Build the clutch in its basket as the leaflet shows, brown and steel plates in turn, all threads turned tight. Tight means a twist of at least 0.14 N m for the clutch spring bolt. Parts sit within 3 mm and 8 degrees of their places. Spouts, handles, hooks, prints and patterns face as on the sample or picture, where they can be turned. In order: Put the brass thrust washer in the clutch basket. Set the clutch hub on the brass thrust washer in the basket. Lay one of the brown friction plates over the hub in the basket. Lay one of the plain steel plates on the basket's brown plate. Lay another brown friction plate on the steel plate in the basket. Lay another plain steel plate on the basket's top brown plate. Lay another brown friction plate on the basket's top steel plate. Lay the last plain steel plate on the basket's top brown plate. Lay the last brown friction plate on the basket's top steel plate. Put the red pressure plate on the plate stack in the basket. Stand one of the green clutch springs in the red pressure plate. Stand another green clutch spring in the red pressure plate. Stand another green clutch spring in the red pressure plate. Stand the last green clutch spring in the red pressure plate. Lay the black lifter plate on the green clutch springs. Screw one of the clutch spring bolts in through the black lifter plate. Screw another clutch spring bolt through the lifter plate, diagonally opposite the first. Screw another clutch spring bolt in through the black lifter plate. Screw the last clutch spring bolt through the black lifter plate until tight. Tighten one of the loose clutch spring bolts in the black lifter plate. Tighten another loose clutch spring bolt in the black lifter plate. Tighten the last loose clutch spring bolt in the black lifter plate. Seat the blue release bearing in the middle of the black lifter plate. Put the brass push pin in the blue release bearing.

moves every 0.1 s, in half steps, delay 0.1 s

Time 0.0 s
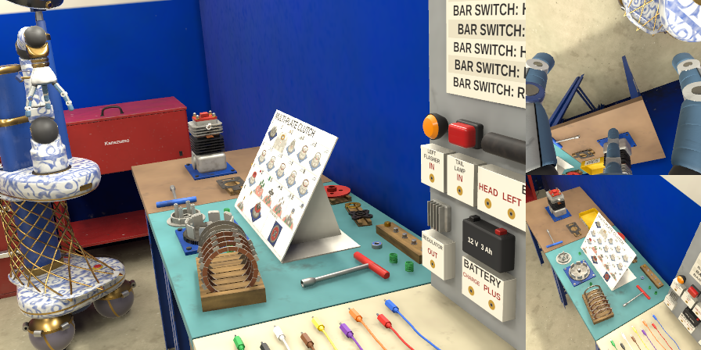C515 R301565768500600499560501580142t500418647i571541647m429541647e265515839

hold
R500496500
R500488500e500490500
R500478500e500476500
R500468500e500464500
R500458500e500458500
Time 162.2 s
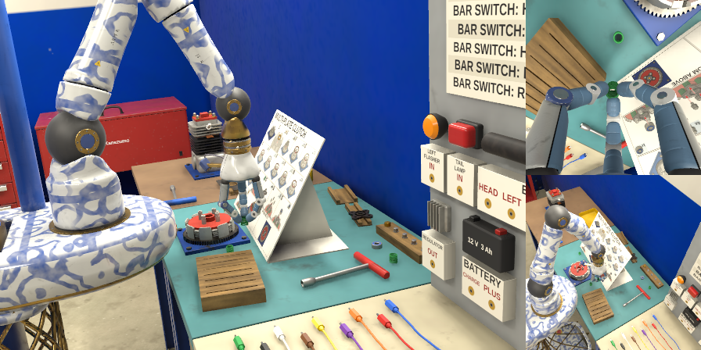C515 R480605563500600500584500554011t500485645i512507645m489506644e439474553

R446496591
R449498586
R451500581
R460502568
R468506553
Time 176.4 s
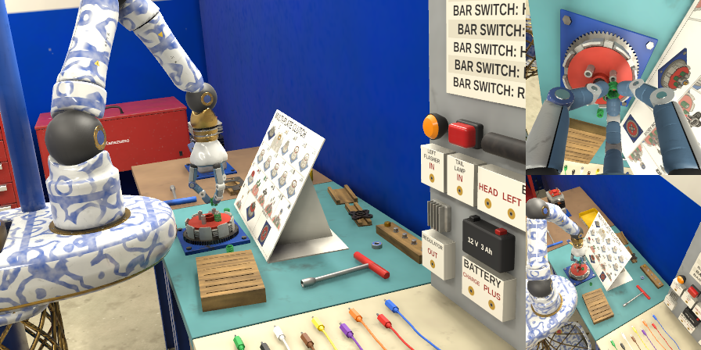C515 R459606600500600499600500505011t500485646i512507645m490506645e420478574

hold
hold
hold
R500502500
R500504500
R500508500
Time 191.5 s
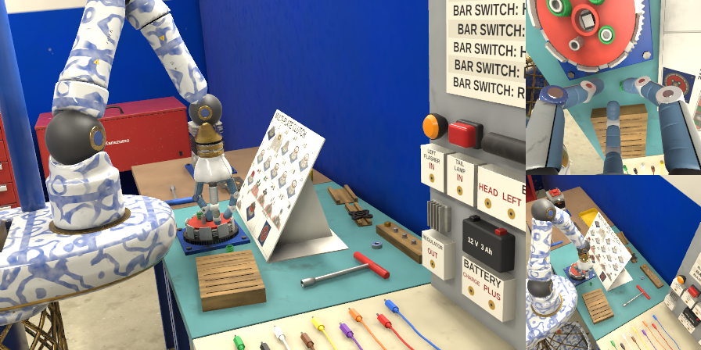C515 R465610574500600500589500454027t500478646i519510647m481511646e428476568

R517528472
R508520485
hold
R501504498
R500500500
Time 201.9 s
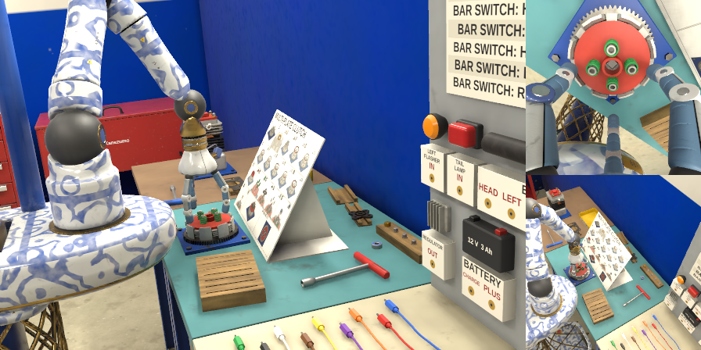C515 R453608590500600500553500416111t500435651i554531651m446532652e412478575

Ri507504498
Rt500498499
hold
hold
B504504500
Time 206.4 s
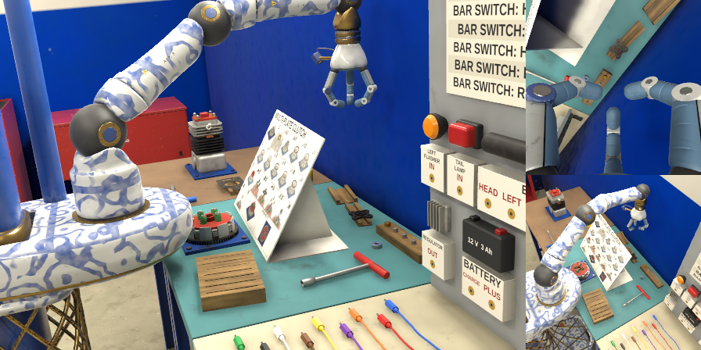C515 R548558604499600499593501537029t500478632i520511633m481511632e471502582

R507594502
R506594500
R504594501
R505594503
R506594500
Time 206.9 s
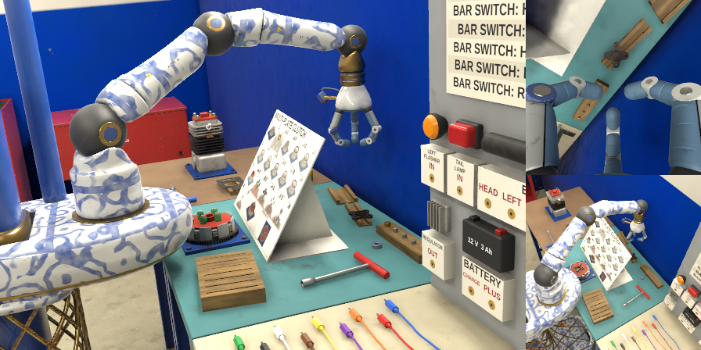C515 R550583605499600500593501537029t500478632i520511633m480511632e472508586

R504596501e513544517
R504594501
R505590503
R504584501
R504564499
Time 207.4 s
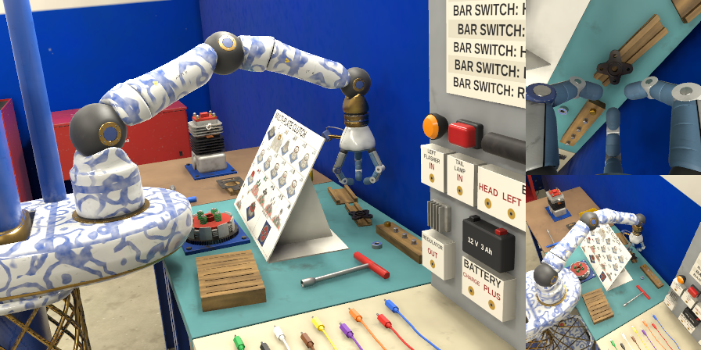C515 R551607605499600500593501537029t500478632i520511633m480511632e477519590

R504540499
R502518501
R500506500
hold
hold
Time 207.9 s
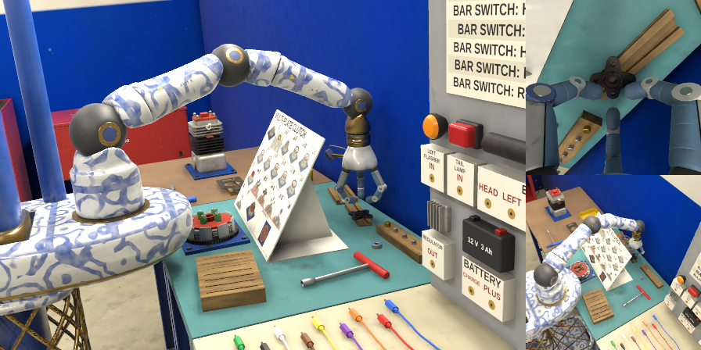C515 R552617606500600500593500537029t500478632i520511633m480511632e479525590

hold
R498506501
R498514501
R496524501
R497530503
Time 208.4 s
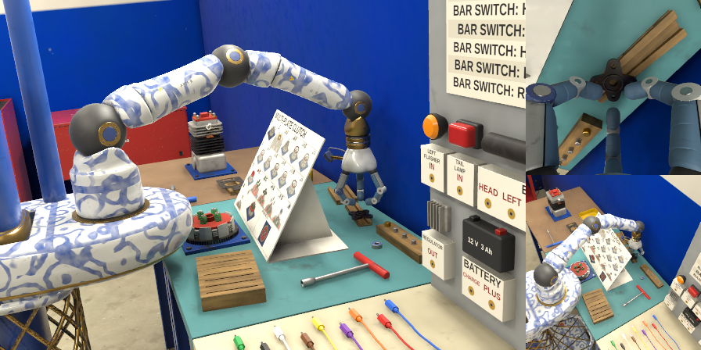C515 R552619606500600500593500537029t500478632i520511633m480511632e479526590

R499530502499502498500
R498526501
R498516501500500500500
R500508500
hold
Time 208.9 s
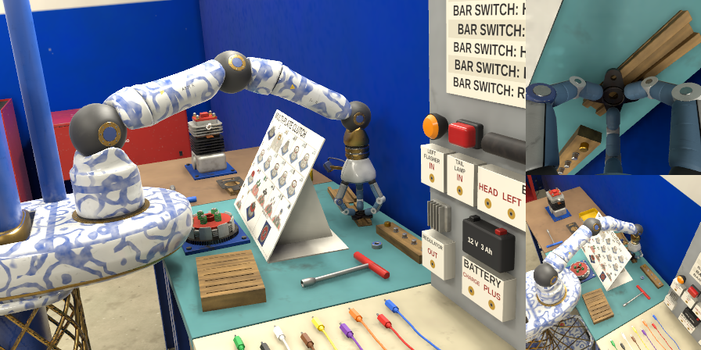C515 R551626606500600500593500536029t500478632i520511633m480511632e479529591

hold
Rt500503500i497499500m502499500
Rt500505500i495497500m504498500
hold
Rt500501500i495497499m504498500
Rt500500499i497498498m502499499
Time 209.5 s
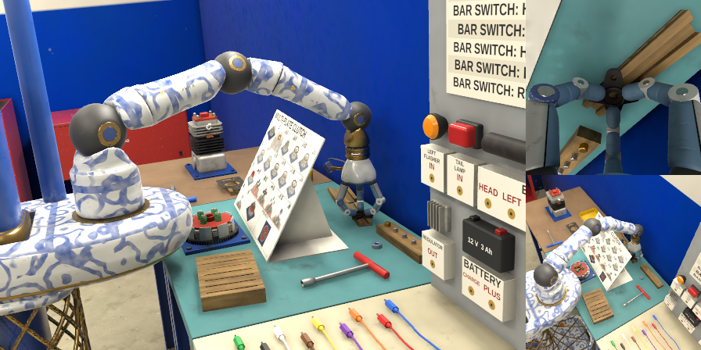C515 R552626606500600500593500536023t500481633i517510633m482510633e480529590

Rt500502498i495497496m504498497
Ri496498497
Rt500503498
Rt500504498i495498497m505498497
Ri494497497m506497497
Rt500505498i493496496m507496496
hold
R500496500t500506497i492496495m508495495
R500488500
R500472500
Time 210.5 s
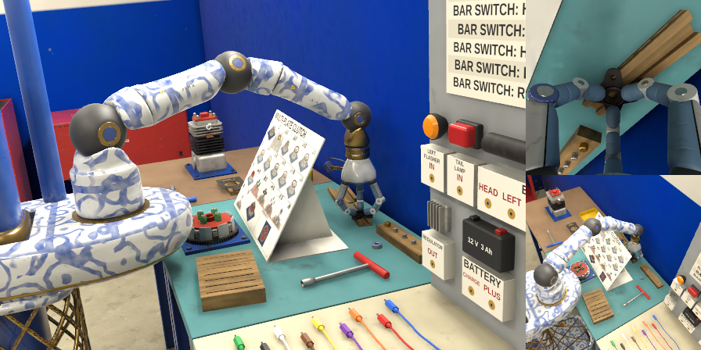C515 R552625606500600500593500536022t500481632i516509633m483510632e479529590

R498454501
R496432499
R495414497
R493398498e477448501
R493390498
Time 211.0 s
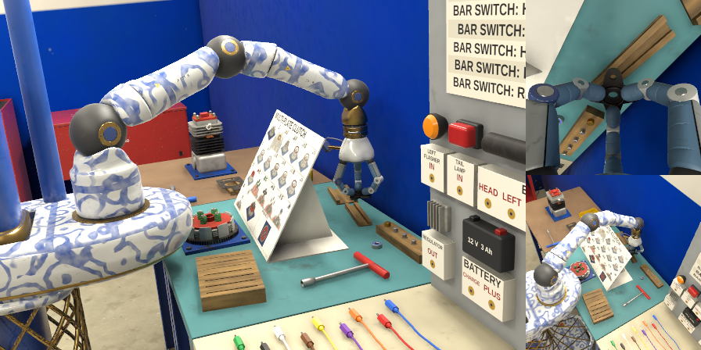C515 R551609606500600500593500536022t500481632i516509633m483510632e477520590

R492388500
R491386498
R491388497
R491388498
R491388498
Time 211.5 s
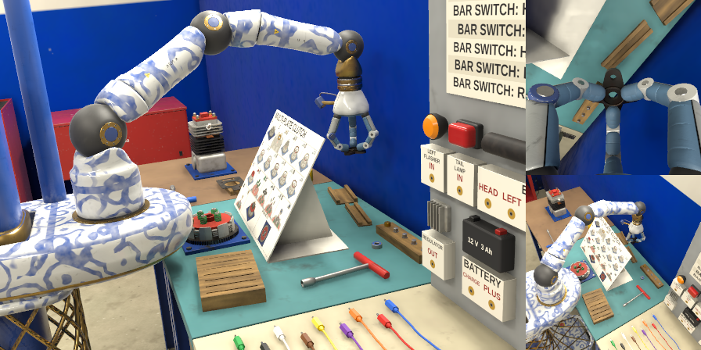C515 R548580605501600500593500536022t500481632i516509633m483510632e470506587

R491390498
R482400497
R470410497498498501500
R448434495500496500500e450450500
R427458495501494502500e428438503
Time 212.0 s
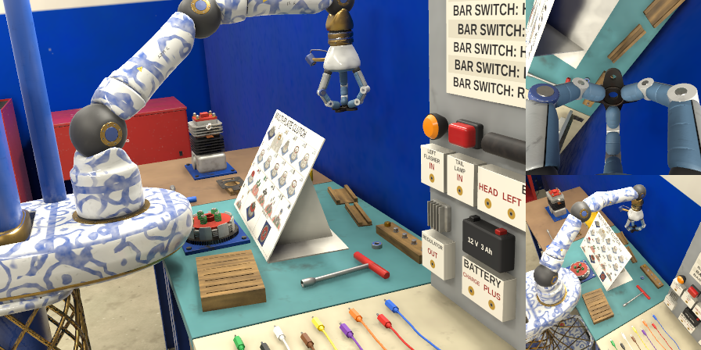C515 R543554604501600500593499537022t500481632i516509633m483510632e466496583

R406480493501494502500
R392492488499494502500
R386498488499492502500
R386498490498492501500
R387502492498492501500
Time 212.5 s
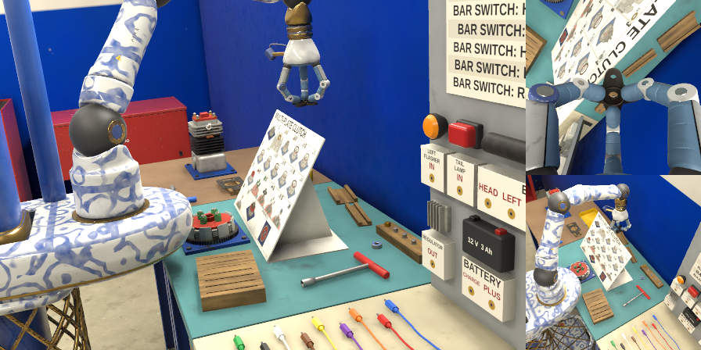C515 R517551602500600500590500543022t500481632i516509633m483510632e443478580

R389508493501492502500
R396522496501492502500
R404536500499492502500
R412552506499494502500
R419566508501494502500
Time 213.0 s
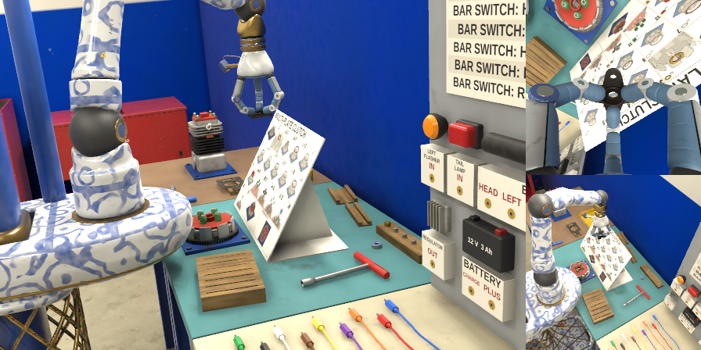C515 R491557601500600500587500549022t500481632i516509633m483510632e425467564

R425576508501494502500
R426580510501494502500
R426582512e487504520
R430582510500496500500t500506496i492495495m508494494e486508529
R438582510500494500500
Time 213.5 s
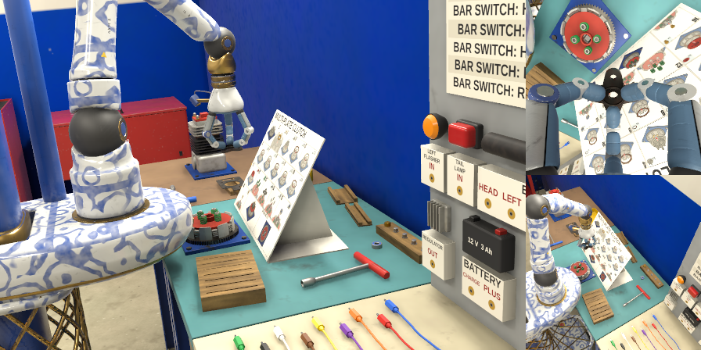C515 R471577604499600500585501553022t500481632i516509633m483510632e421466562

R448582507
R466580504
R480574502501498502500
R492556500
R498536499
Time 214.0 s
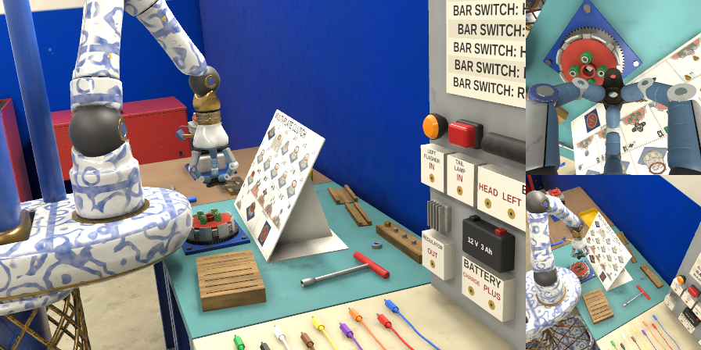C515 R461598605499600500583501555022t500481632i516509633m483509632e421471575

R501516498
hold
hold
hold
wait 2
B495495499
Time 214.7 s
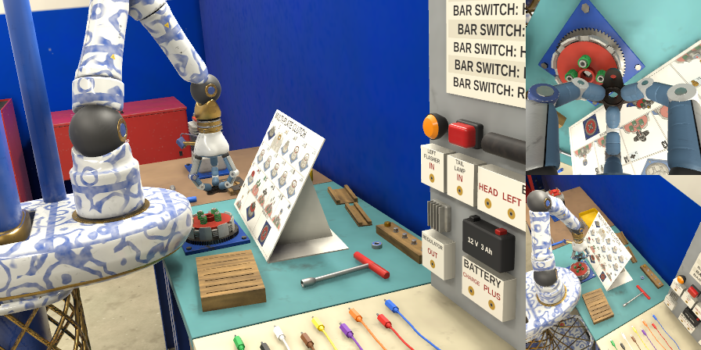C515 R461602605498600501583501556022t500481632i516509633m483509632e423473579

B487487499
B481480498
B481480498
R500500500 B487487499
hold
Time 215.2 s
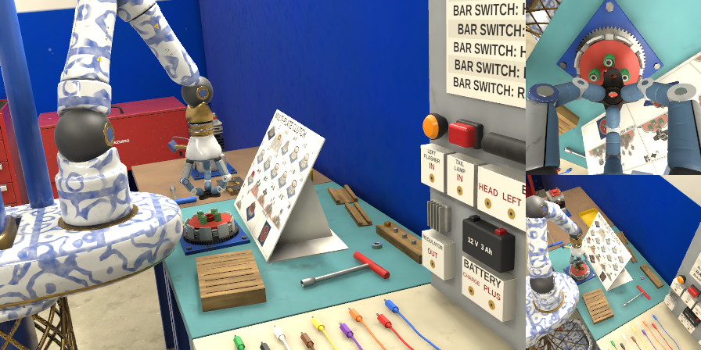C515 R457601595498600501583501555022t500481632i516509633m483509632e419473570

hold
hold
hold
hold
hold
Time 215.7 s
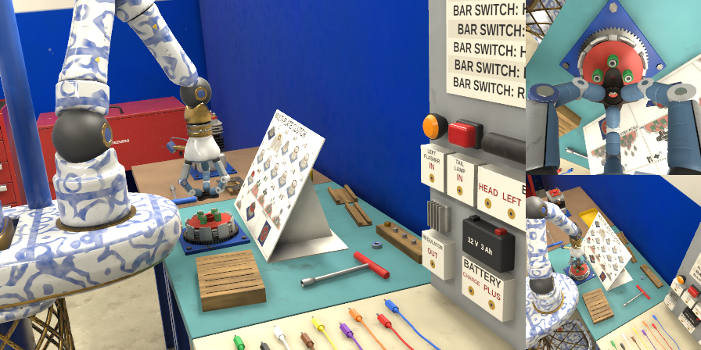C515 R456602595498600501583501555022t500481632i516509633m483509632e419473569

R500506500
R499514498
R499526498
R500532500
R500528500
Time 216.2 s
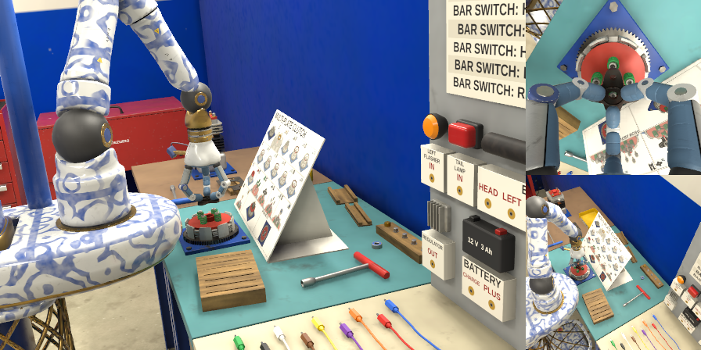C515 R456606595498600500583501555022t500481632i516509633m483509632e420474571

R500518500
R499510498
hold
hold
hold
R500500500500498500500
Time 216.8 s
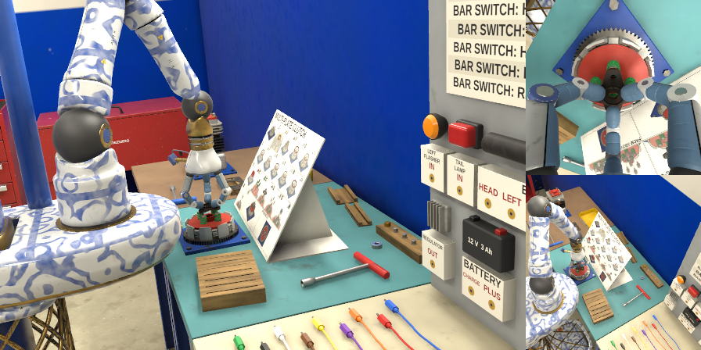C515 R456609595498600501583501555022t500481632i516509633m483509632e423476574

R500504500
R500508500499498498500t500507495i493495496m508493494
R500510500
R498508501
R499506498
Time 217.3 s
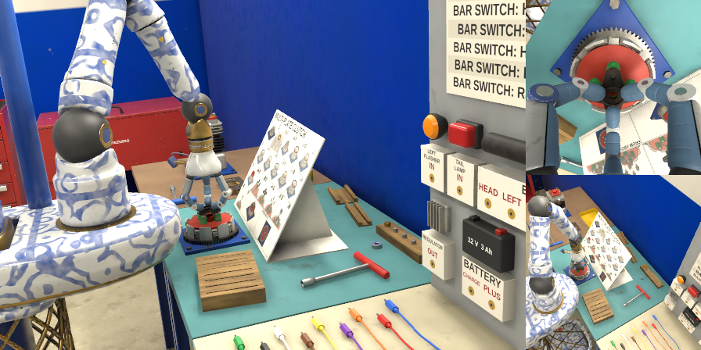C515 R456611595499600500583500556022t500481632i516509633m483509632e423477576

hold
R500500500
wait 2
Rt500505497i495497497m506495496
Rt500502499i498499499m502498499
R500498500t500499500i501500500m499500500
Rt500498500i501501500m499501500
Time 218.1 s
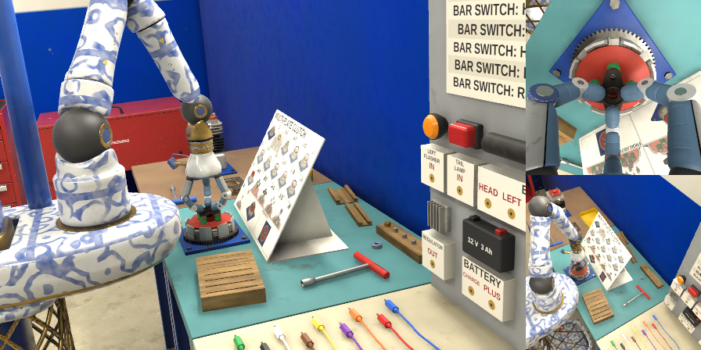C515 R456612595499600500583500556023t500480632i516509633m482509632e424477576

Rt500497500i502501500m498502500
Rt500496500i505503500m496503500
Rm497502500
Ri503502500m498502500
hold
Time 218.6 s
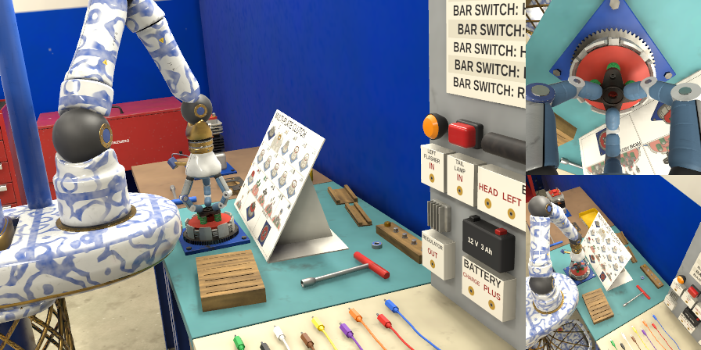C515 R456611595499600500583500556031t500476632i520511633m479511632e424477576

hold
R499498498
R503492495500498500500
R507482489
R518472476500494500500
R532464459499490498500t500504500i497499499m502499500
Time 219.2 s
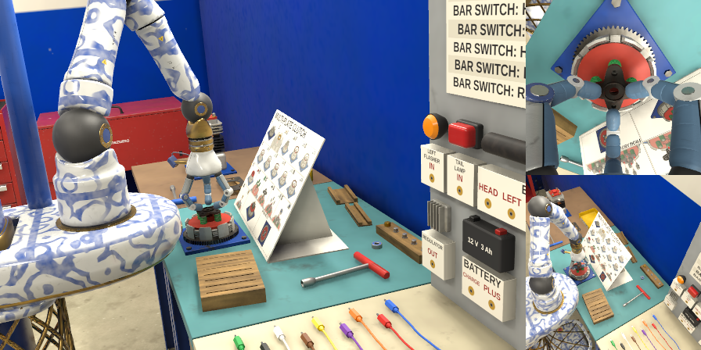C515 R457610594499600500582500557033t500476632i521512633m478512632e423476574

R549466439498484499500t500506500i495497499m504498500
R559470426498480499500i495497500
R565474418497480497500t500504500i496498500m504498500
R566474413497480497500t500499500i499500500m502499500
R564476414497478497500t500500499i497499498m503499499e519492467
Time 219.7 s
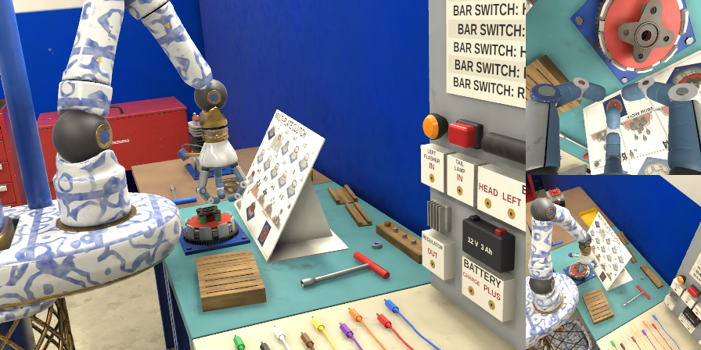C515 R470602578501600500573499568022t500482632i516509633m482510632e427471563

R567476415497478497500t500501500i499499500m501499500
R567476415497480497500t500501499i498499499m502499499
R568476415497480497500t500503499i495497498m505497498
R568478415497478497500t500500501i499500500m501500500
R570480419496474495500t500502500i497498499m503498499
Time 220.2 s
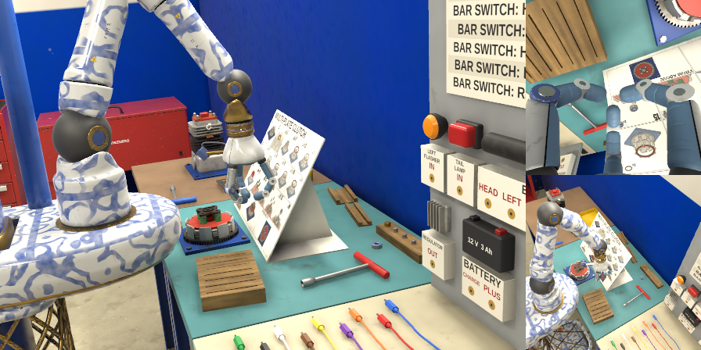C515 R487595556504600499559499581017t500483631i514508631m485508631e433470553

R575486430496468495500t500500501i503501502m498501502
R580492440498462492500
R589502455498452492500
R594508466499444490500
R601516476500438487500e565532479
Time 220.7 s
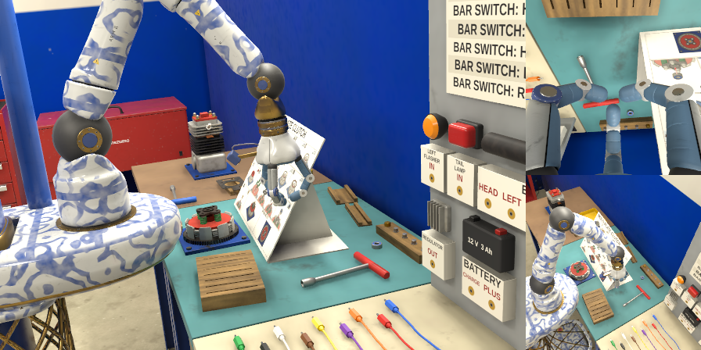C515 R507592539509600499531498595017t500484632i515508632m485508633e445473547

R606520485500434487500
R606524491503436489500
R605528496503442491500
R605532502503454491500
R605536510504466493500
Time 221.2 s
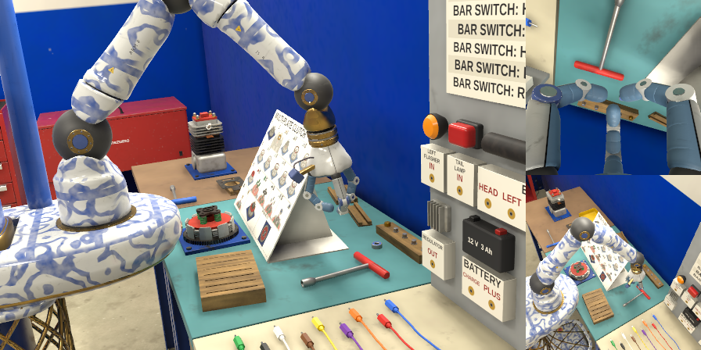C515 R534597535515599507476497597018t500484632i515508633m485509633e463484539

R603540517503478495500
R600544520
R595548526501496496500e560592513
R589546526
R574544524
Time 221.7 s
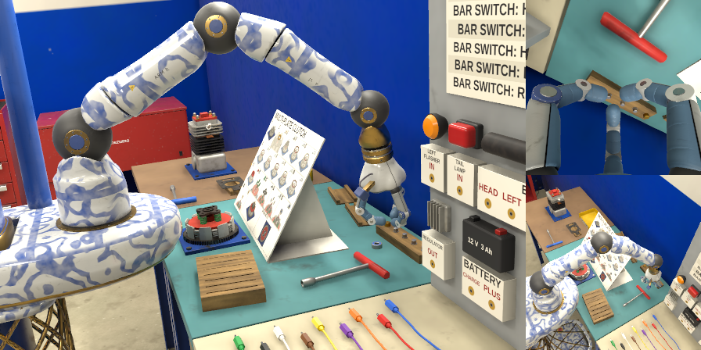C515 R561608538516598511459496591018t500484632i515508633m485509633e481505537

R558538520
R540528515
R524518510
R510508505
R503502503
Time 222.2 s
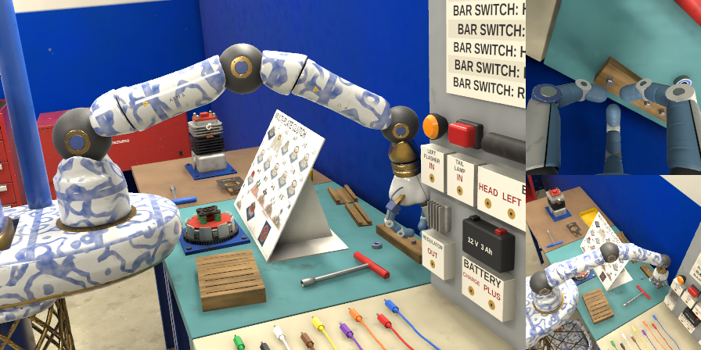C515 R574616542517598511458497591018t500484632i515508633m485509633e489523538

hold
hold
R502506499498502501500
R504514499495502504500
R506524500493504504500
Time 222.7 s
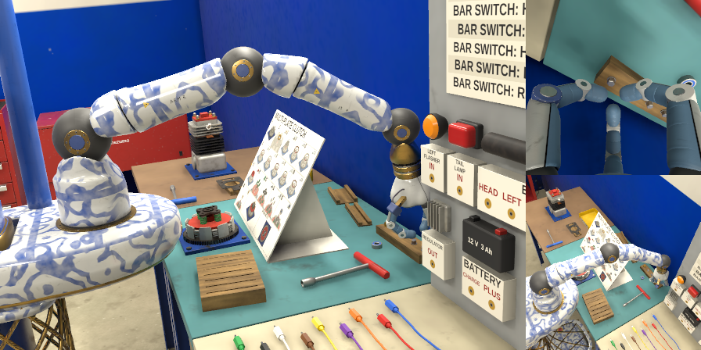C515 R575617542517598510459497591018t500484632i515508633m485509633e489524538

R508530498493504504500
R506530498494502502500
R502526499496502501500t500502500i497499500m503499500
R500516500t500502499i497499498m503498498
R500508500t500502500i498499500m502499500
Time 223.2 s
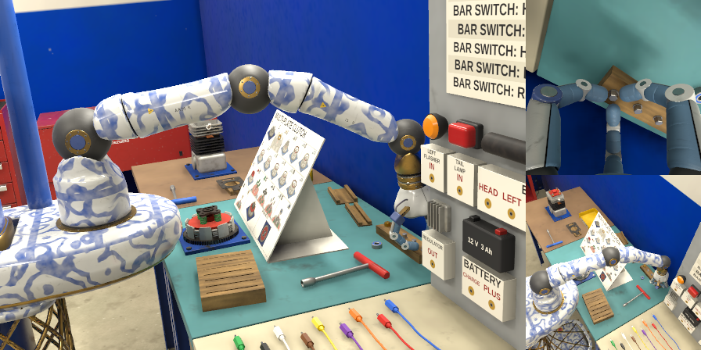C515 R576624542515599505462501592016t500484632i514508633m486508633e491533540

R500504500t500502499i497498498m503498498
Rt500504498i494497497m506497497
Rt500500501i499500500m501500500
Rt500502499i497499499m503498499
Rt500504497i495497496m506496496
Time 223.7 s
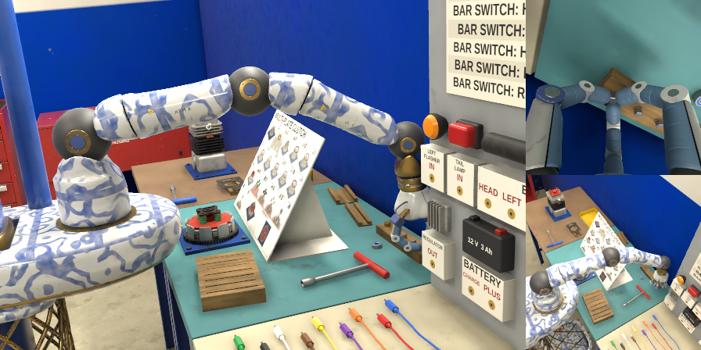C515 R576625542515599505462501592008t500487632i510506631m490506631e491534540

Rt500507496i492495494m508495494
Rt500505497
Rt500506497i492495494m507496495
hold
hold
R500494500
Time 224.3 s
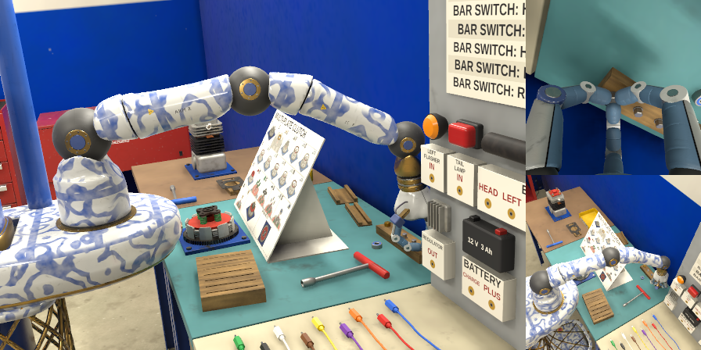C515 R576625542515599505462501592005t500489631i509505630m491505630e491534540

R499488498
R495476497
R491464497
R475452493
R454450487
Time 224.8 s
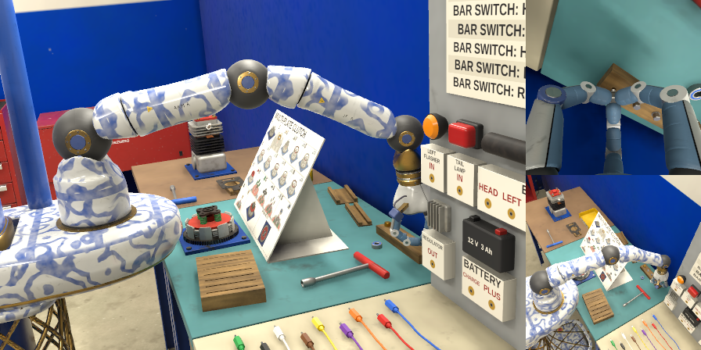C515 R575621541515599505462501592005t500489631i509505630m491505630e490529540

R429454479
R411460474e453394504
R402462473499498502500
R398462474
R398464478499496502500
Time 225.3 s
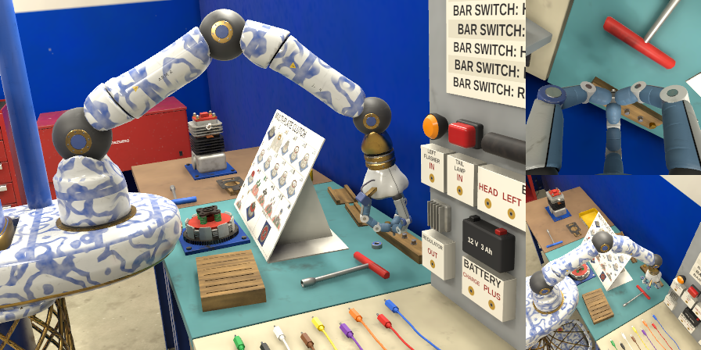C515 R557609536516599505461501592005t500489631i509505630m491505630e480503540

R396464481499496502500
R397464485499494502500
R396464487501492502500
R395464490501490504500
R398466493499490504500i491495494m507496496
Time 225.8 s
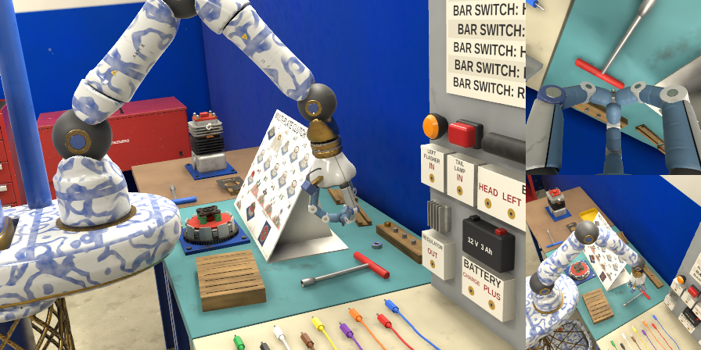C515 R530600532516599506457502590005t500489631i509505630m491505630e463483536

R403472504499484504500
R409478517499476504500e434462501
R416486533499468504500
R424494552497458505500
R433502568497448505500
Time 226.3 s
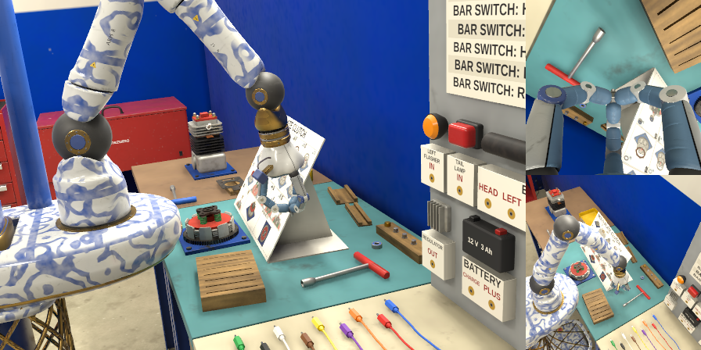C515 R505594534513599507442501581005t500489631i509505631m491505631e444471535

R441508580497442505500
R443512588497438505500
R442514592495436506500
R442514592495436504500
R442514592497438503500
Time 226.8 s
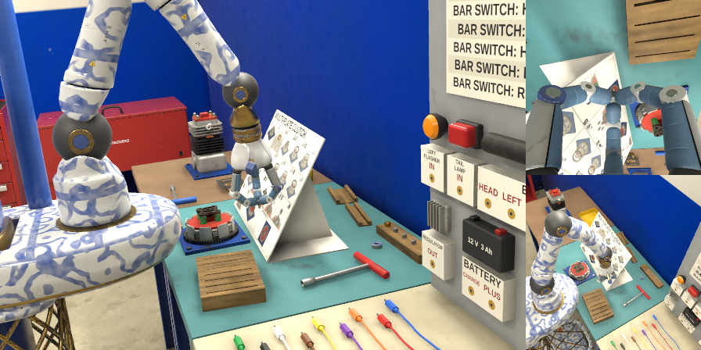C515 R489596555505600508409501541005t500489631i509505631m491505631e439469539

R442514591497438503500
R442514592497436503500
R442514592496436501500i491496493
R442514591496438501500e498510549
R445514588498440499500
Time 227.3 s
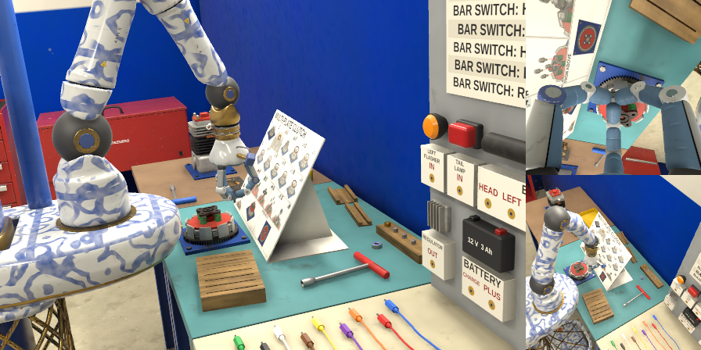C515 R473600579500600504401500485005t500489631i509505631m491505631e438470548

R447516583498444499500
R456518568498452499500
R465518552498462501500
R477512536500476500500
R486508523500486500500
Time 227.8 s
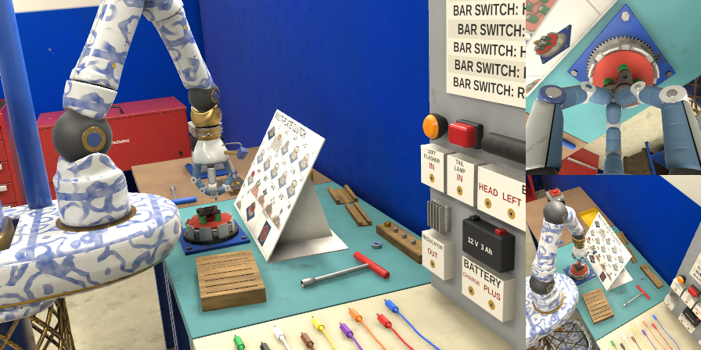C515 R461605598500600500418500442005t500489631i509505631m491505631e438474560

R493504511
hold
R499498498502500499500
hold
R500500500
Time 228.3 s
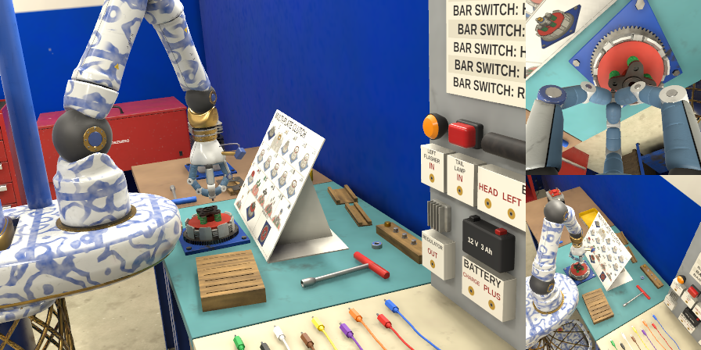C515 R459606601500600500422500437005t500489631i509505631m491505631e439475562

Rt500505497i490496492m508496495
R502502499501500502500
R501504498504500505500
R503510497509500508500
R503514497512500511500
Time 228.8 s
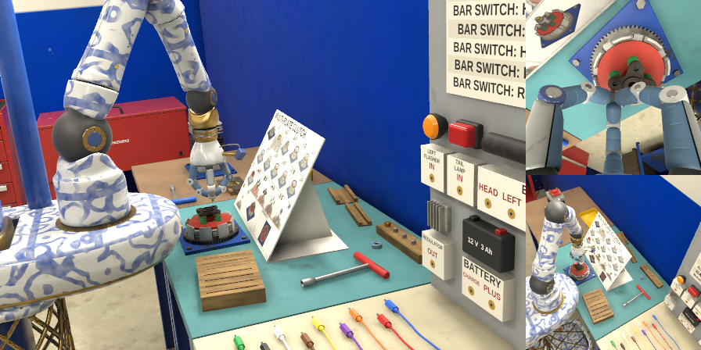C515 R459606601499600501422500437005t500489631i509506631m491505631e440475562

R503514495509500510500
R501512498508500506500e534510481
R500510500505500503500
R500508500
R500504500501500502500
